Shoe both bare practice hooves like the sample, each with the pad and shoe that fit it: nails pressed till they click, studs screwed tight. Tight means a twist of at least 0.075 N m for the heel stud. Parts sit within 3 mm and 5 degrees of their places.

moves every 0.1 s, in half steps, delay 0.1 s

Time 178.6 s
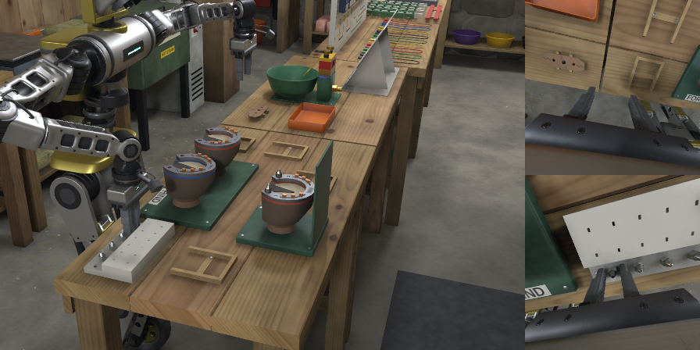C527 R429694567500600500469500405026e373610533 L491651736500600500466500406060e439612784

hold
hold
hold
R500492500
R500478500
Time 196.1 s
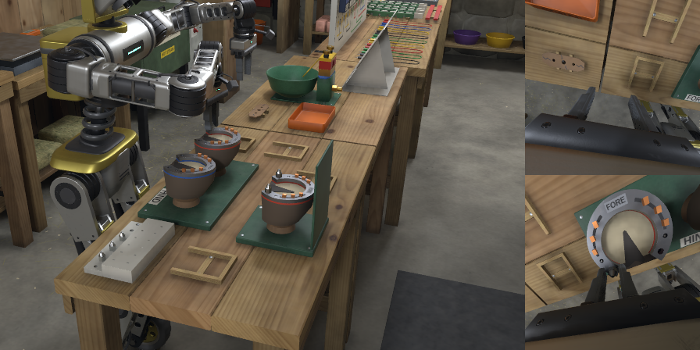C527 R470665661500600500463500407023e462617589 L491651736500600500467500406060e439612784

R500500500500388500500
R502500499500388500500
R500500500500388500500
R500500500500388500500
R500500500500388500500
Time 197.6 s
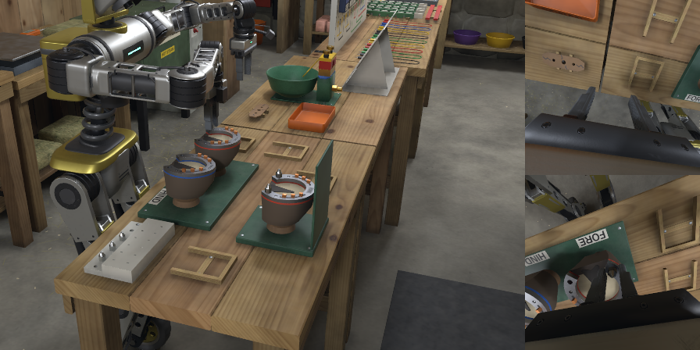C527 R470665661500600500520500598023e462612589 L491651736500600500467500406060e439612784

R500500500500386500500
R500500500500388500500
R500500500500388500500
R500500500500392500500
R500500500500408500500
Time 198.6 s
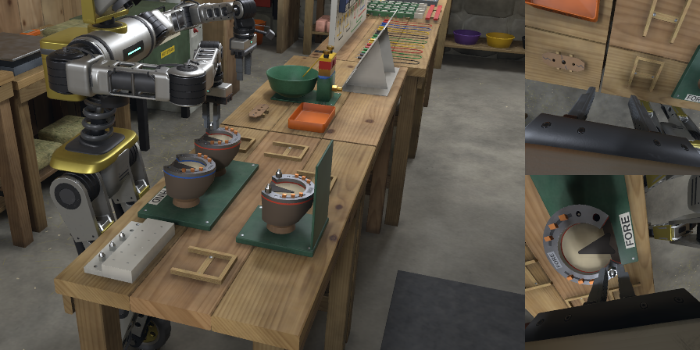C527 R470665661500600500406500535013e462610589 L491651736500600500466500406060e439612784

hold
R500500500500506500500
R500500500500534500500
R500500500500566500500
R500500500500592500500
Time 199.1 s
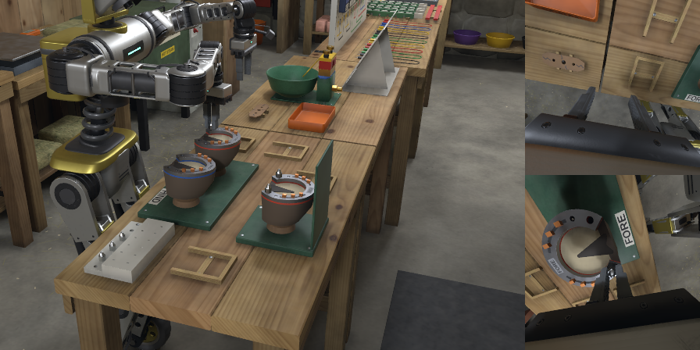C527 R470665661500600500414500552013e462611589 L491651736500600500467500406060e439612784

R500500500500606500500
R500500500500610500500
R500500500500612500500
R500500500500612500500
R500500500500612500500
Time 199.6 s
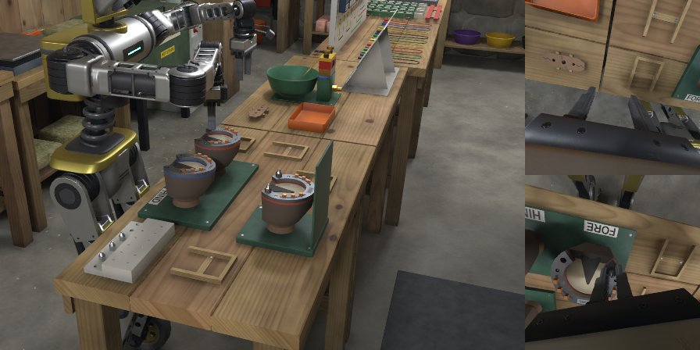C527 R470665661500600500510500600013e463611589 L491651736500600500467500406060e439612784

R500500500500612500500e499512498
R500500500500612500500
R500500500500612500500
R500500500500612500500
R500500500500612500500
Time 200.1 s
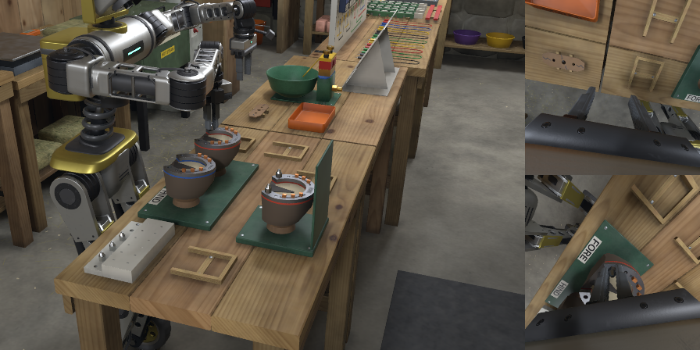C527 R470665661500600500587500549013e462613589 L491651736500600500466500406060e439612784

R500500500500614500500
R500500500500614500500
R500500500500612500500
R500500500500612500500
R500500500500612500500
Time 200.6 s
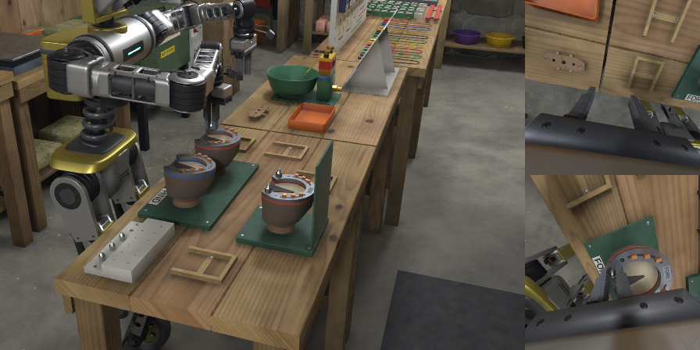C527 R470665661500600500578500437013e462614589 L491651736500600500467500406060e439612784

R500500500500612500500
R500500500500612500500
R500500500500612500500e499514503
R500500500500612500500
R500500500500612500500
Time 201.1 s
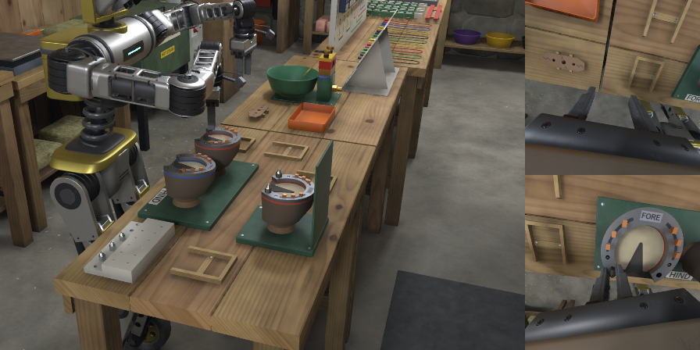C527 R470665661500600500493500400013e462616589 L491651736500600500467500406060e439612784

R500500500500612500500
R500500500500612500500
R500500500500610500500
R500500500500594500500
R500500500500570500500
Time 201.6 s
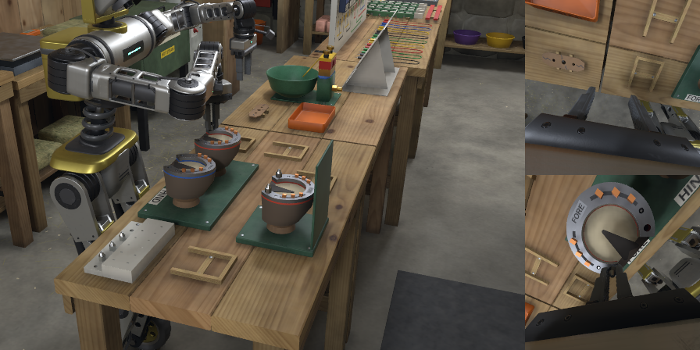C527 R470666661500600500407500463013e462619590 L491651736500600500467500406060e439612784

R499500498500540500500
hold
hold
R500500500
R500500500500500500510
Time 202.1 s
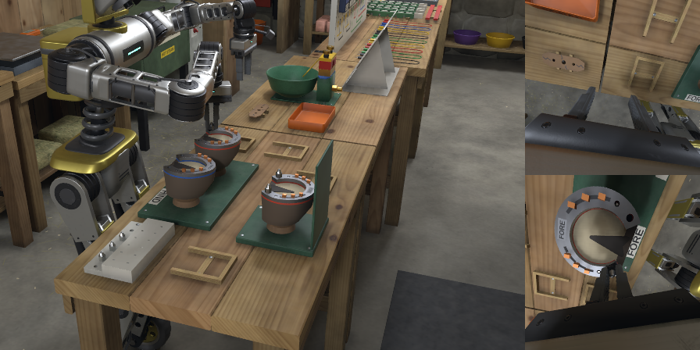C527 R470666661500600500402500480013e462620589 L491651736500600500467500406060e439612784

hold
hold
hold
R500500500500494500500
R500500500500466500500
R500500500500434500500
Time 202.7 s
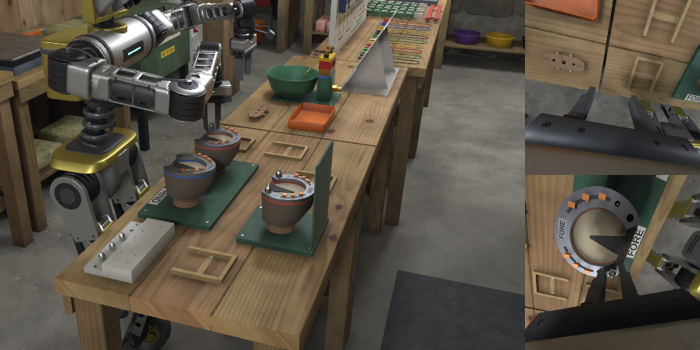C527 R470666661500600500402500478023e462620589 L491651736500600500466500406060e439612784

R500500500500410500500
R500500500500396500500
R500500500500390500500
R500500500500388500500
R500500500500388500500
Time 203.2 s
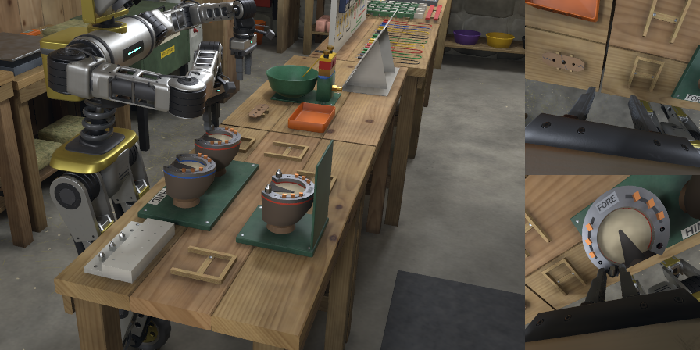C527 R470666661500600500462500408023e462617589 L491651736500600500466500406060e439612784

R500500500500390500500
R500500500500390500500
R500500500500388500500
R500500500500388500500
R500500500500390500500
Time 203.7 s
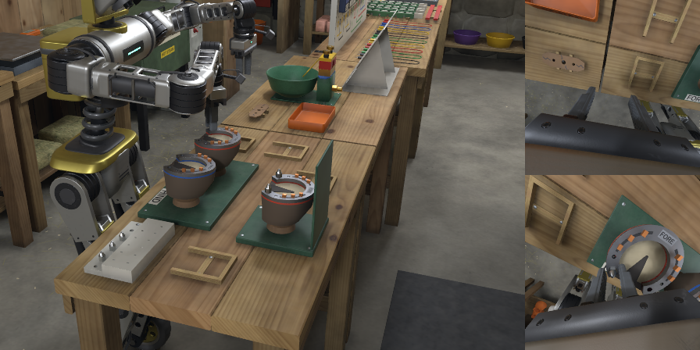C527 R470666661500600500554500416023e462615589 L491651736500600500466500406060e439612784

R500500500502390499500
R500500500502390499500
R500500500500390500500
R500500500500388500500
R500500500500388500500
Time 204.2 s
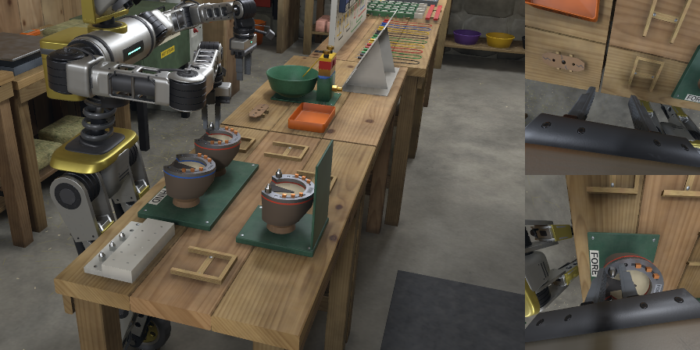C527 R470666661500600500600500505023e462613589 L491651736500600500466500406060e439612784

R500500500500390500500
R500500500500390500500
R500500500500388500500
R500500500500388500500
R500500500500390500500
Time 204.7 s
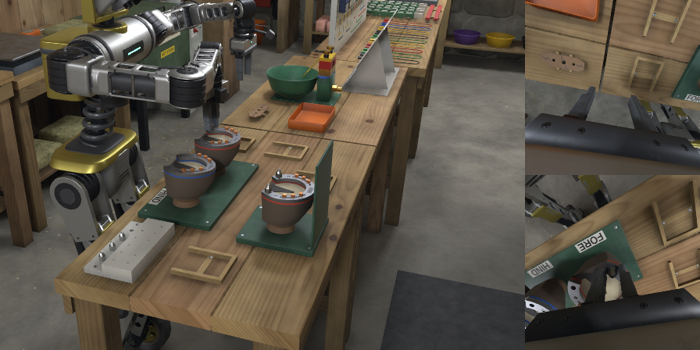C527 R470666661500600500534500594023e462612589 L491651736500600500467500406060e439612784

R500500500500390500500
R500500500500392500500
R500500500500408500500
R500500500500430500500
R500500500500460500500
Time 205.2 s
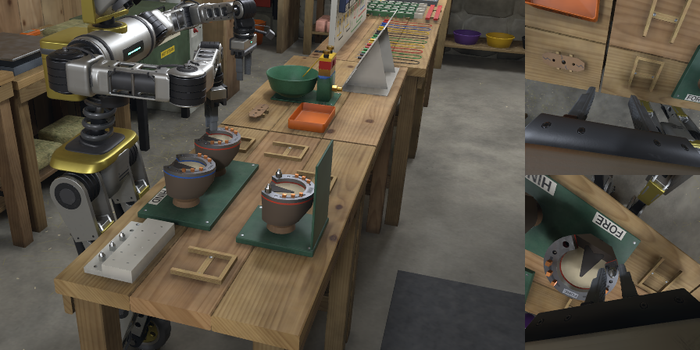C527 R470666661500600500448500585023e462611589 L491651736500600500466500406060e439612784

R500500500500486500477
hold
hold
hold
R500500500500506500500
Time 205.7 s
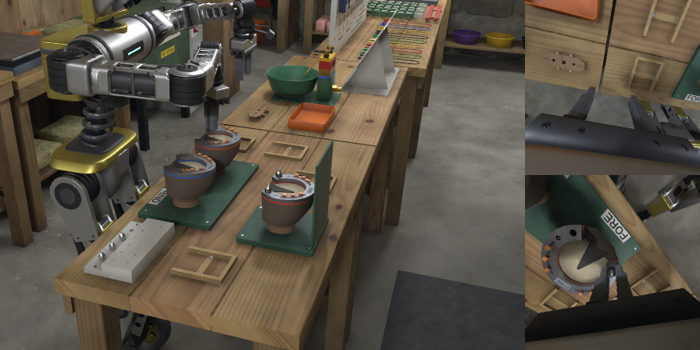C527 R470666661500600500433500575013e462611589 L491651736500600500466500406060e439612784

R500500500500536500500
R500500500500568500500
R500500500500592500500
R500500500500606500500
R500500500500610500500e499512498
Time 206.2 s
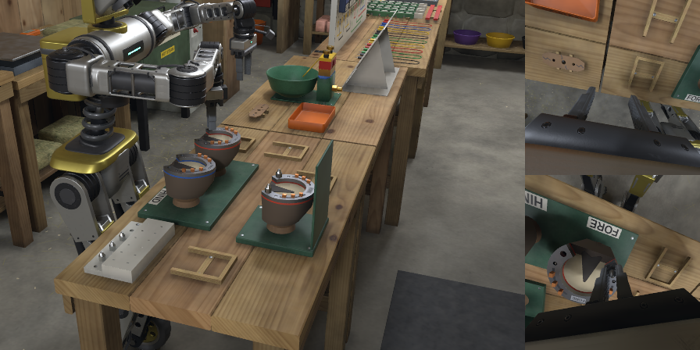C527 R470666661500600500494500600013e462611589 L491651736500600500466500406060e439612784

R500500500500612500500
R500500500500612500500
R500500500500612500500
R500500500500612500500
R500500500500612500500
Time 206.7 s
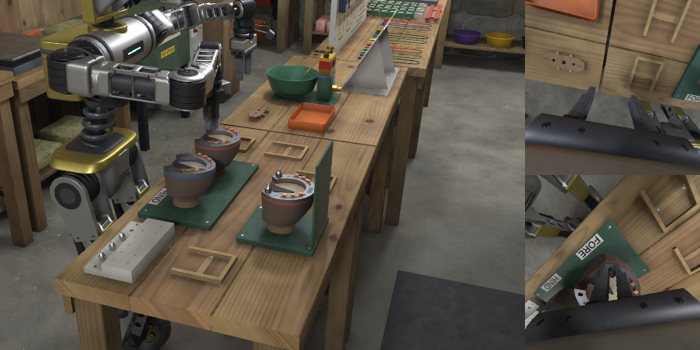C527 R470666661500600500585500553013e462613589 L491651736500600500466500406060e439612784

R500500500500612500500
R500500500500612500500
R500500500500612500500
R500500500500612500500
R500500500500612500500
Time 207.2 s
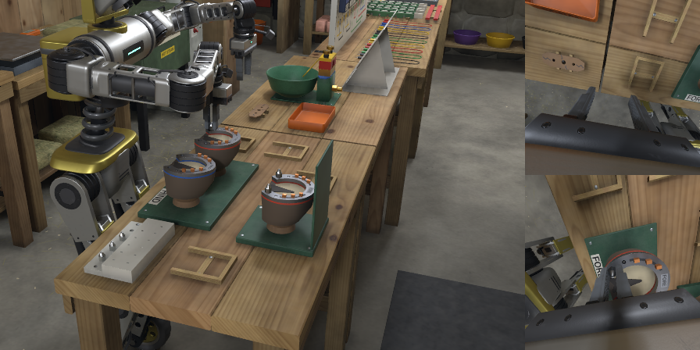C527 R470666661500600500587500451013e462614589 L491651736500600500467500406060e439612784

R500500500500612500500
R500500500500612500500
R500500500500612500500
R500500500500612500500
R500500500500612500500
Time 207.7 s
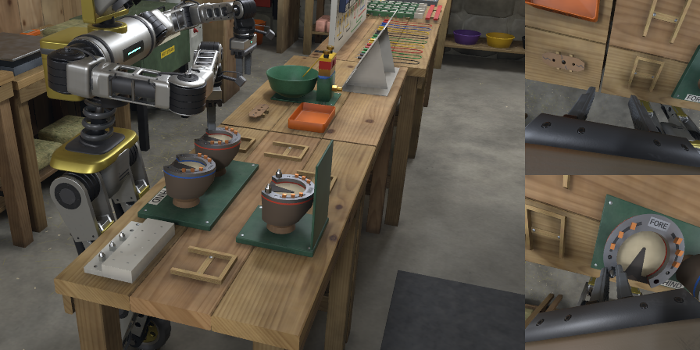C527 R470666661500600500498500400013e462616589 L491651736500600500467500406060e439612784

R500500500500612500500
R500500500500610500500
R500500500500594500500e498516501
R500500500500572500500
R500500500500540500500
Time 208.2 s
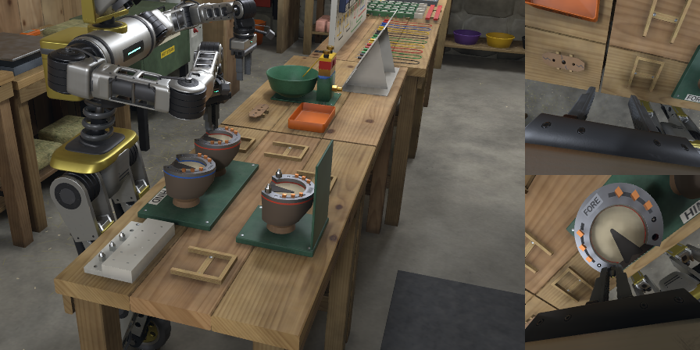C527 R470666661500600500420500440013e462619590 L491651736500600500467500406060e439612784

R499500498500516500500
hold
hold
R499500498500502500512
hold
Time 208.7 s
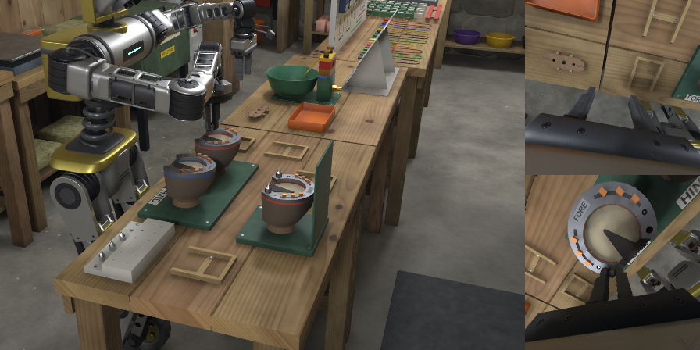C527 R470666661500600500416500445022e462619589 L491651736500600500467500406060e439612784

hold
hold
R500498500
R500486500
R500474500
R500464496500498500500
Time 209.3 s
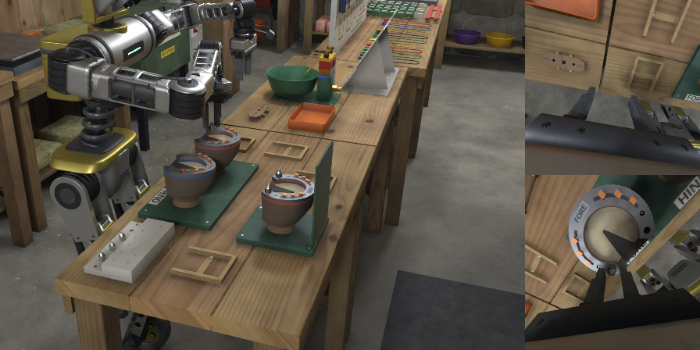C527 R470663660500600500416500446026e462618589 L491651736500600500466500406060e439612784

R502458484500496500500e500460485
R500462454500492500500e491454454
R497470427500488500500e480468428
R492480410500484500500e468490416 Le503498501
R488488401498482501500
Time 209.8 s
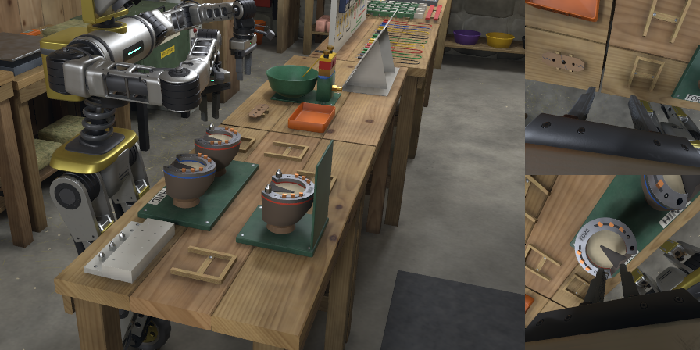C527 R469654646501600501421501438026e458610575 L491651736500600500466500406060e439612784

R483496399498482501500
R479500398500484500500
R475504400500484500500
R471506401498482501500
R466510404499482503500
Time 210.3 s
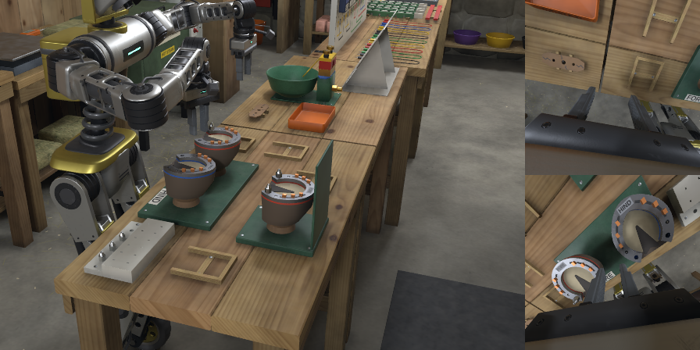C527 R463654617501600500433501426026e440612550 L491651736500600500466500406060e439612784

R462514405499482503500
R460516406500482500500
R459518409500482500500
R455520410498484501500
R452524412498484501500
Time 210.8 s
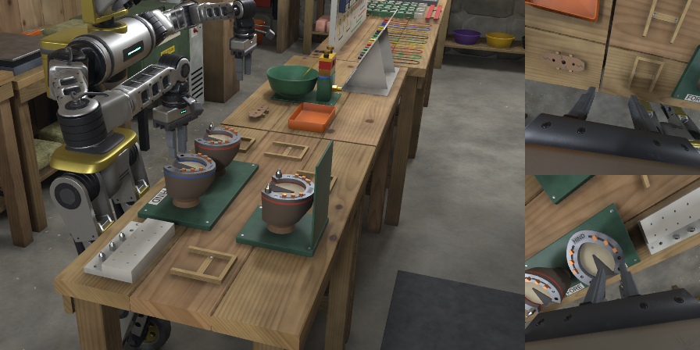C527 R453658594500600501445500416026e416613536 L491651736500600500467500406060e439612784

R449528415500482500500
R446532419500484500500
R445538421500484500500
R444544424498484501500
R444552430498486501500
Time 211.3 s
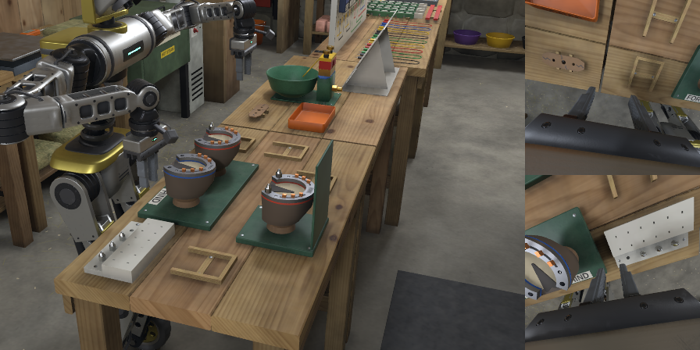C527 R436669569500600500460500408026e375609532 L491651736500600500467500406060e439612784

R447558438500488500500
R456562452500490500500
R466562467499492498500
R481554480
R490546491500498500500
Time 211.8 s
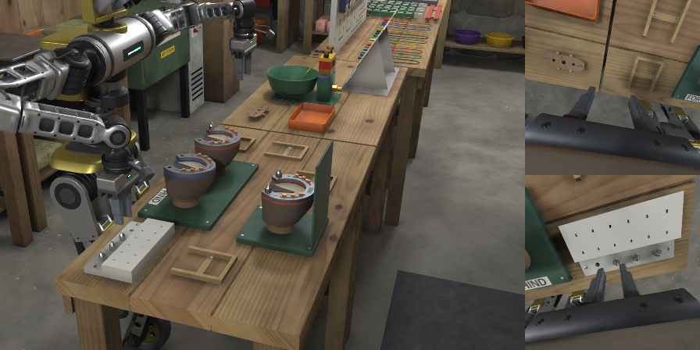C527 R426684558500600500468500405026e362604536 L491651736500600500467500406060e439612784

R497536497
R499528498
R500524500
R500520500
R500514500
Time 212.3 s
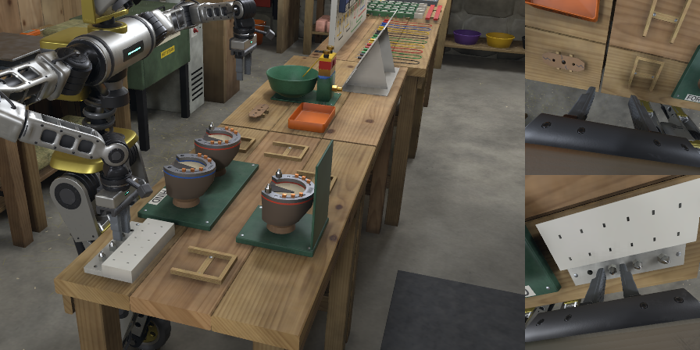C527 R425693557500600500468500405026e365605535 L491651736500600500466500406060e439612784

R501510502
hold
hold
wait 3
R500500500500500500474
hold
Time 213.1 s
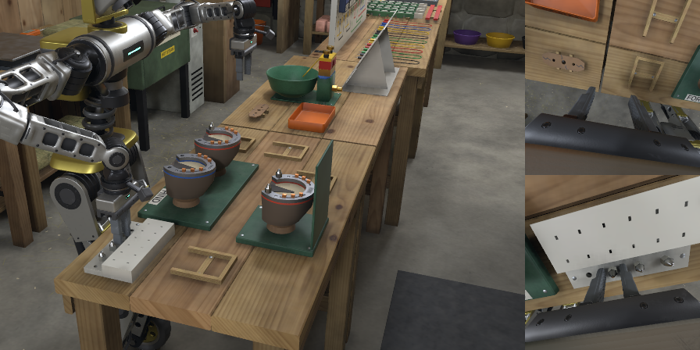C527 R425694557500600500468500405026e365605535 L491651736500600500466500406060e439612784

hold
hold
R500492500
R500480500
R503460501500498500500
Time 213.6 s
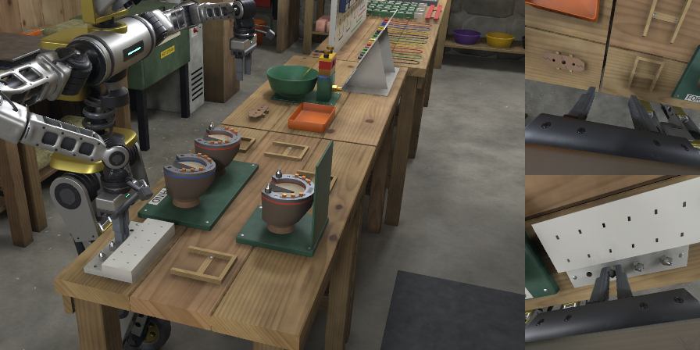C527 R425693557500600500468500405013e365605535 L491651736500600500466500406060e439612784

R503442503500492500500
R512432512500478500500
R524432527500456500500
R533438536500438500500
R535446542500428500500
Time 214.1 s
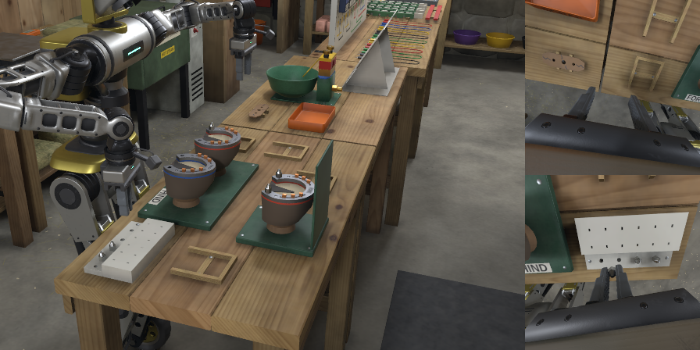C527 R430675562501600500500500400013e365605535 L491651736500600500467500406060e439612784

R537454545500422500500
R536460548500420500500
R536464548500420500500
R534466549500418500500e578518489
R533468551500416500500e582512493
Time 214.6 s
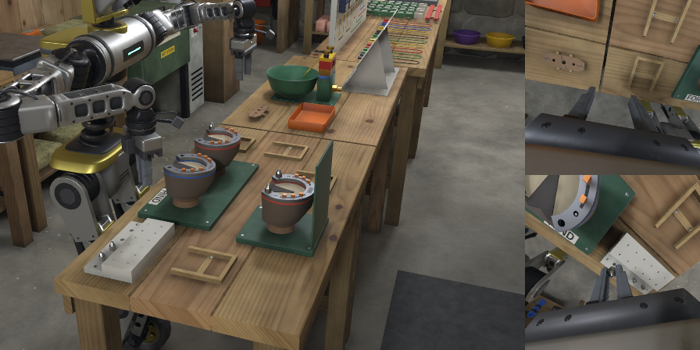C527 R439664574500600500564500423013e378610532 L491651736500600500466500406060e439612784

R533472551500416500500e584508499
R531474552500416500500
R529474553500416500500
R529476553500416500500
R527478554501414502500
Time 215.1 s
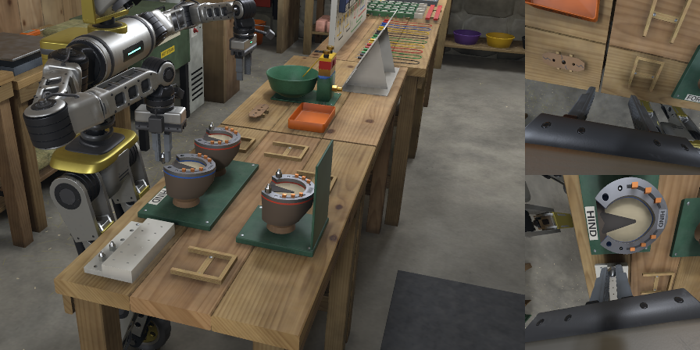C527 R448656590500600500600500502013e406613533 L491651736500600500467500406060e439612784

R527480554500414500500
R525482554502414499500
R524484557502412499500
R524484557500412500500e569476534
R522486556500412500500e564472538
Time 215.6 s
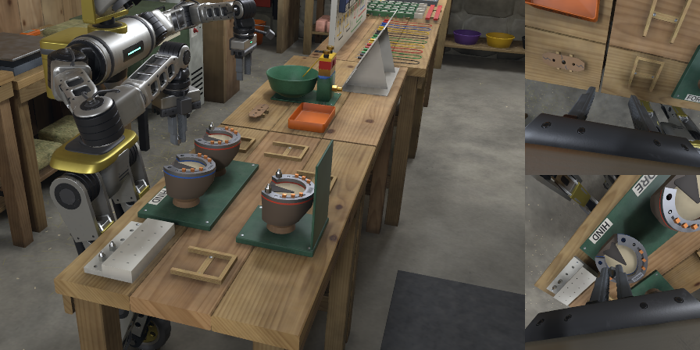C527 R455651606500600500565500576013e428612541 L491651736500600500466500406060e439612784

R520490557500412500500e560480538
R518494558500412500500e554474540
R518494558502412499500e552480545
R516496558502412499500e548492547
R514502559500412500500
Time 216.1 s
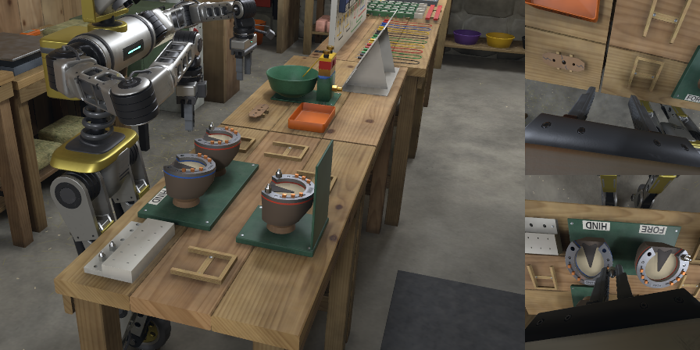C527 R460649622500600500485500599013e443606553 L491651736500600500466500406060e439611784

R514508559500412500500
R512514560502412499500
R507522553502420499500
R506530545500434500500
R504534535500450500500
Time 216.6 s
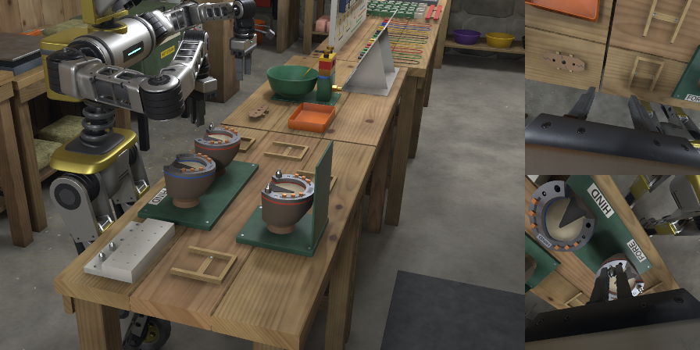C527 R463654637500600500421500561013e454610567 L491651736500600500467500406060e439612784

R501536523500466500500
R501534513502482499500
R500528504502492499500
R500520500
R500514500
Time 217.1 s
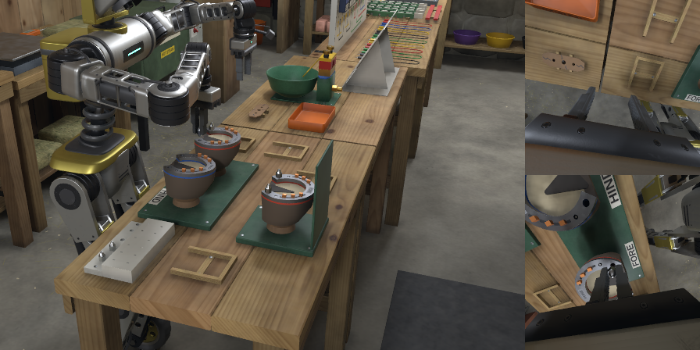C527 R464662640500600500411500546013e455615569 L491651736500600500466500406060e439612784

hold
R500502500
hold
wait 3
R500500500500490500500
R500502500500482500500
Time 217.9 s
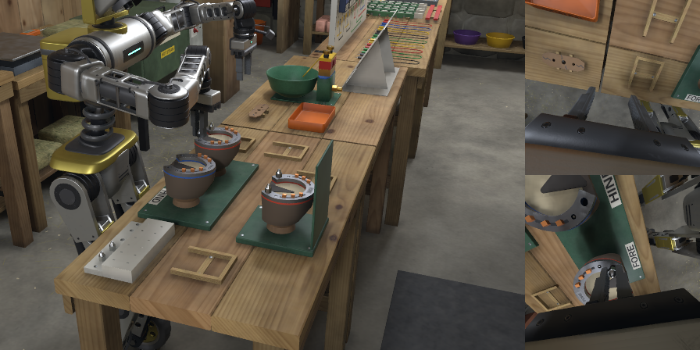C527 R464663640500600500411500545013e455616569 L491651736500600500467500406060e439612784

R500502500500480500500
R500502500500480500500
R500504500500486500500
R500506500500494500500
R500506500
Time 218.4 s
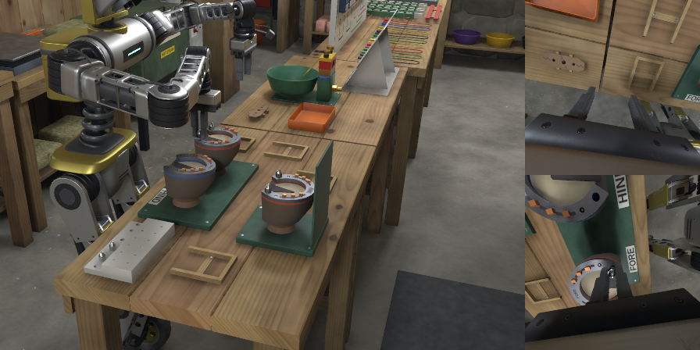C527 R464664641500600500405500530013e455616569 L491651736500600500467500406060e439612784

R500506500500504500500
R500504500500534500500
R500504500500568500500
R500504500500594500500
R500504500500608500500
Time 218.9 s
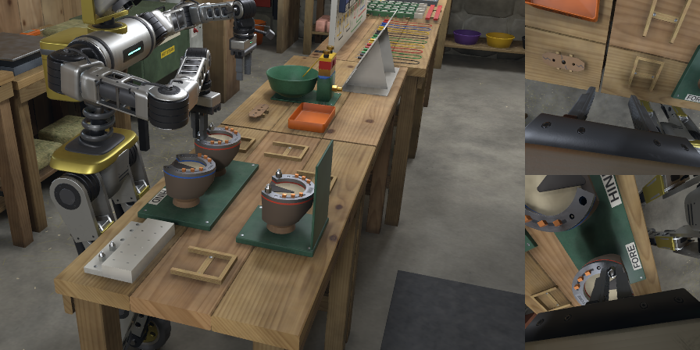C527 R464665640500600500420500561013e455617569 L491651736500600500466500406060e439612784

R498504501500614500500
R498504501501614502500
R498504501501614502500
R498504501500616500500
R498504501500616500500
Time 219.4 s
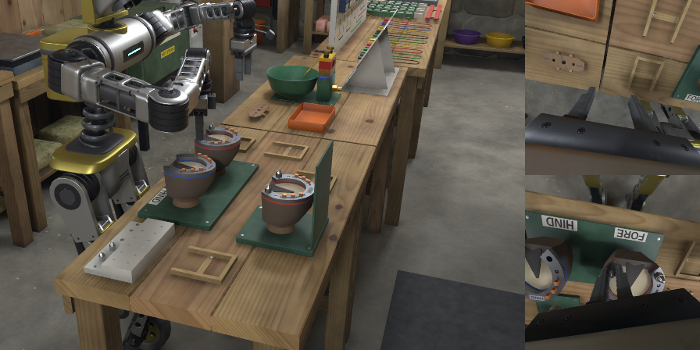C527 R464665640500600500504500600013e454618569 L491651736500600500466500406060e439612784

R498504501501614502500
R498504501501614502500
R498504501500616500500
R498504501500616500500
R499504503500614500500e500494496
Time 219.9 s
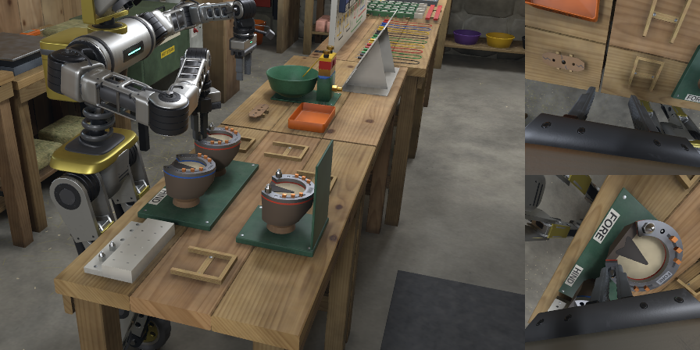C527 R464665640500600500591500542013e454620570 L491651736500600500467500406060e439612784

R501504502500614500500e502482499
R501504502500616500500
R500504500500616500500
R500504500500616500500
R500504500500616500500
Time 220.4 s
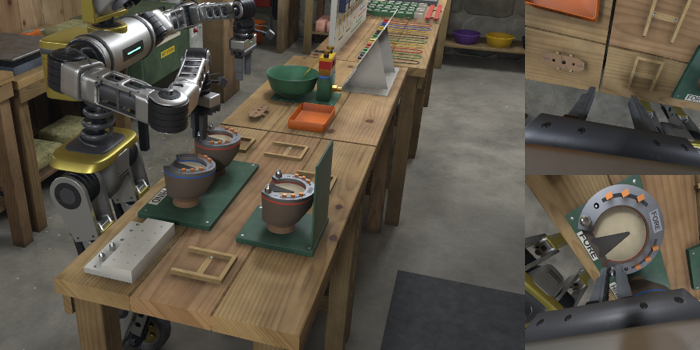C527 R463665640500600500573500431013e454620570 L491651736500600500466500406060e439612784

R501504502500614500500
R500504500500614500500
R500504500500616500500e500490496
R502504499500616500500e502478499
R502504499500616500500
